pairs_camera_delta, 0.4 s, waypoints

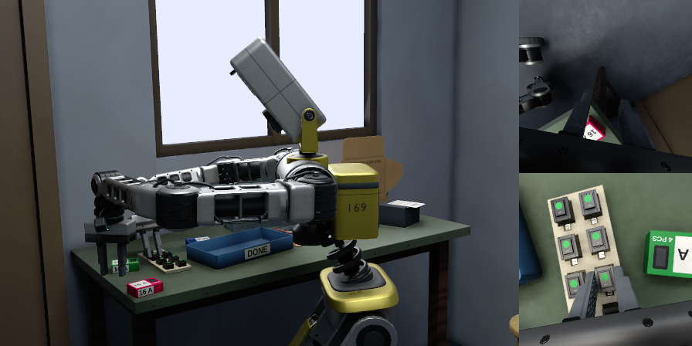R -317 241 1854, 24 95 -20, -85 11 -52, 23. L -348 232 1467, 3 99 16, -97 -1 24, 36. Base. Camera 557, -3 -99 -16

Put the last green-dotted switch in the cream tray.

R: position x=-2 y=-31 z=-2 rotation rx=+0.9 ry=-0.2 rz=+0.8 grip=+15 | L: position x=+13 y=-30 z=+48 rotation rx=+3.9 ry=+20.7 rz=+6.7 grip=+74
